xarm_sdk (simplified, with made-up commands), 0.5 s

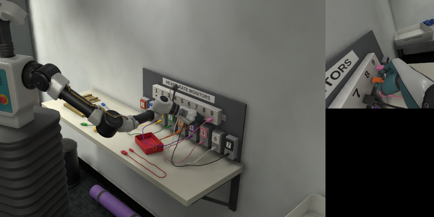R 451 -755 1060, 77 -39 -51, -46 -89 0, 5, tips 15 33 124, 15 60 126, 7 45 62, -11 43 55, -22 42 50. Base. Camera -1138 -1170 1829, 85 33 -41, 37 -93 1
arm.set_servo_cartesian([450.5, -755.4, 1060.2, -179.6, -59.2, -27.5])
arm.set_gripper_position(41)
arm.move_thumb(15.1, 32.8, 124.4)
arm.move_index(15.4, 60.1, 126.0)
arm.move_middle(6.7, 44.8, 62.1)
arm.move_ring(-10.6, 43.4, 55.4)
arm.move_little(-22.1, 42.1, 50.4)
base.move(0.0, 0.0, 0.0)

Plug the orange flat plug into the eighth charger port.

arm.set_servo_cartesian([453.0, -755.0, 1061.4, -179.7, -63.7, -27.2])
arm.set_gripper_position(0)
arm.move_thumb(24.0, 65.6, 109.9)
arm.move_index(22.4, 27.0, 109.0)
arm.move_middle(6.6, 44.9, 62.1)
arm.move_ring(-10.8, 43.7, 55.2)
arm.move_little(-21.6, 42.0, 50.4)
base.move(-0.1, -0.1, 0.0)
